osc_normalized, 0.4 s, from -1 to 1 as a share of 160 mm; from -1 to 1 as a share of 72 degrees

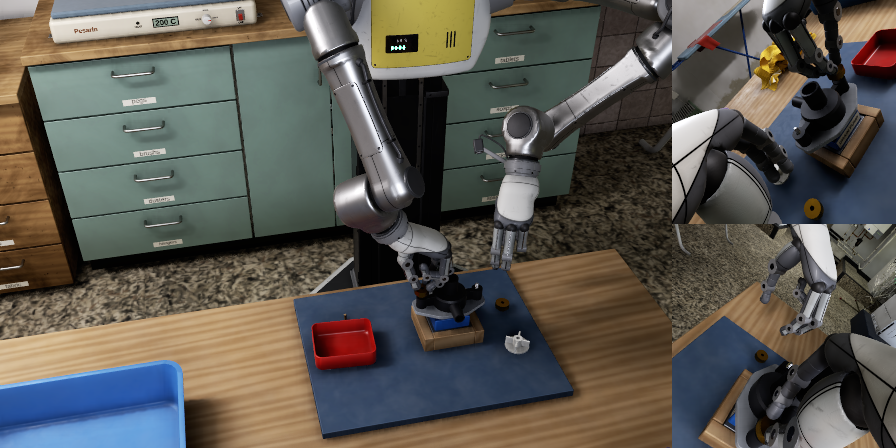R 608 -99 143, 1 1 -100, -4 100 1, 5, tips 17 39 135, 25 59 135, 7 61 135, -11 43 71. L 536 69 134, 0 0 -100, -93 38 0, 53, tips 13 -16 134, 25 -85 135, 7 -85 135, -11 -43 71. Base. Camera 1642 -366 1061, -80 9 -59, 13 99 -3

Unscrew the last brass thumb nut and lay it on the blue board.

[0.001, -0.003, 0.068, 0.001, 0.001, 0.221, 0.80, 0.000, 0.000, 0.000, -0.007, -0.021, -0.010, -0.002, 0.008, 0.003, 0.000, 0.000, 0.000, 0.003, 0.000, -0.002, 0.000, 0.000, 0.000, -0.02, 0.000, 0.000, 0.000, 0.000, 0.000, 0.000, 0.000, 0.000, 0.000, 0.000, 0.000, 0.000, 0.000, 0.000, 0.000]
